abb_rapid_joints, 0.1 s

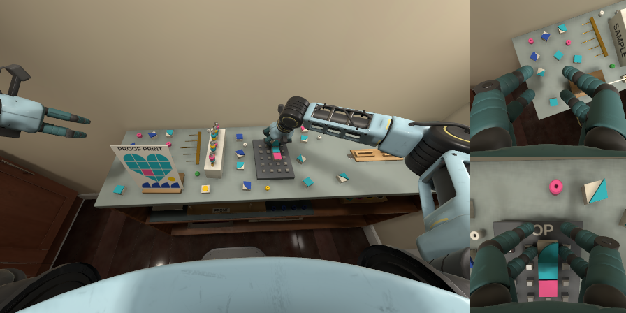R joints 77 46 -93 98 61 -68 150, 550 -192 50, 34 -1 -94, -2 -100 0, 32, tips 19 -24 131, 19 24 131, -19 22 131, -19 -22 131. L joints 44 109 -37 118 -72 59 -95, 448 404 264, 50 -18 -85, -34 -94 0, 36, tips 19 26 131, 19 -26 131, -19 -26 131, -19 26 131. Torso joints 734. Base. Head -3 56. Camera 124 -2 572, 55 -3 -83, -5 -100 0
T_ROB_R: MoveAbsJ [76.6,46.3,-93.1,98.5,61.4,-67.9,149.6], vmax, fine, tool0;
T_ROB_R: g_MoveTo 31.8;
T_ROB_R: Set_thumb [18.6,-24.3,130.9];
T_ROB_R: Set_index [18.6,23.7,131.0];
T_ROB_R: Set_middle [-18.6,22.3,130.6];
T_ROB_R: Set_ring [-18.6,-22.3,130.6];
T_ROB_L: MoveAbsJ [44.2,108.8,-37.4,118.3,-71.8,58.9,-94.8], vmax, fine, tool0;
T_ROB_L: g_MoveTo 35.8;
T_ROB_L: Set_thumb [18.6,26.1,131.1];
T_ROB_L: Set_index [18.6,-25.9,131.1];
T_ROB_L: Set_middle [-18.6,-25.9,131.1];
T_ROB_L: Set_ring [-18.6,25.9,131.1];
Set_torso [734.3];
Set_base [0.0,0.0,0.0];
Set_head [-2.9,56.2];

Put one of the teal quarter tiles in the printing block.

T_ROB_R: g_MoveTo 35.0;
T_ROB_R: Set_thumb [18.6,-25.8,130.9];
T_ROB_R: Set_index [18.6,25.7,130.9];
T_ROB_R: Set_middle [-18.6,25.3,130.6];
T_ROB_R: Set_ring [-18.6,-24.4,131.1];
T_ROB_L: g_MoveTo 36.3;
T_ROB_L: Set_thumb [18.6,26.3,131.1];
T_ROB_L: Set_index [18.6,-26.2,131.2];
T_ROB_L: Set_middle [-18.6,-26.2,131.2];
T_ROB_L: Set_ring [-18.6,26.2,131.2];
Set_base [-0.1,0.0,0.0];
